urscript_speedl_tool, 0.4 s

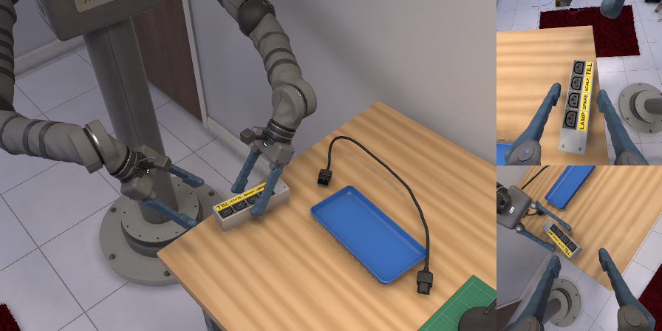R -180 857 740, 60 79 11, -12 22 -97, 82. L -65 940 815, -45 81 -37, -49 12 86, 78. Camera 986, -5 71 70, 100 7 0

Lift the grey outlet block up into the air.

speedl(in_tool([0.000, 0.000, 0.000, 0.00, 0.00, 0.00]), a=5) # right
rq_move(87) # right
speedl(in_tool([-0.006, 0.002, 0.024, 0.00, 0.00, 0.00]), a=5) # left
rq_move(95) # left
